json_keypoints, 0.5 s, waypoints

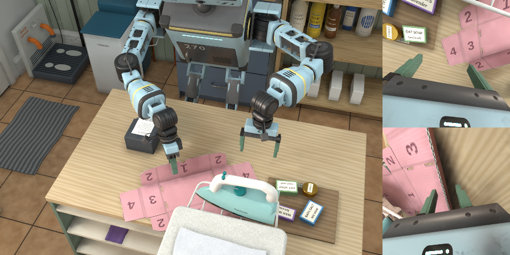R 684 9 50, 29 17 -94, -81 -48 -34, 45. L 614 316 152, 15 0 -99, 0 -100 0, 110. Base. Camera 1644 390 1363, -65 -20 -73, -26 96 -4
{"right": {"points": [649.2, -11.3, 162.4, 710.6, 24.9, 60.6, 658.3, -6.2, 38.5]}, "left": {"points": [596.5, 316.4, 270.7, 613.8, 251.2, 152.1, 614.4, 380.9, 151.8]}, "base": [0.0, 0.0, 0.000]}

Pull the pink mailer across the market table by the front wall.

{"right": {"points": [654.9, -8.1, 144.5, 716.4, 28.1, 42.7, 664.1, -3.0, 20.6]}, "left": {"points": [596.6, 316.3, 270.7, 613.9, 251.1, 152.1, 614.5, 380.8, 151.8]}, "base": [0.0, -0.1, 0.000]}
